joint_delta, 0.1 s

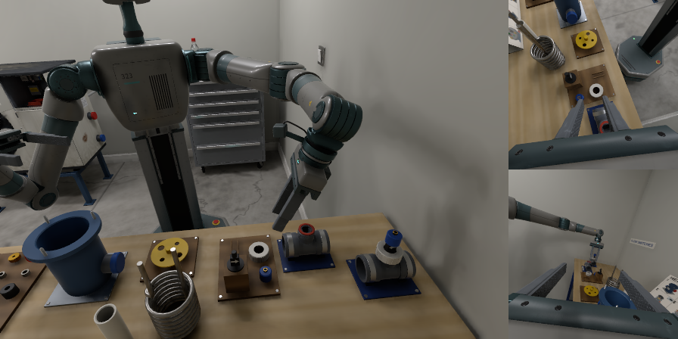R joints 4 29 42 138 -71 82 -31, 427 -286 292, 53 84 -7, 84 -52 14, 128. L joints 90 22 -86 42 -70 94 -96, 765 189 151, -18 -36 -92, -89 46 -1, 45. Torso joints 713. Base. Camera 1166 -31 568, -78 32 -53, 41 91 -5

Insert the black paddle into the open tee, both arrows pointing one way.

R500500500500501500500500 L518399463416439548268500 B500500500
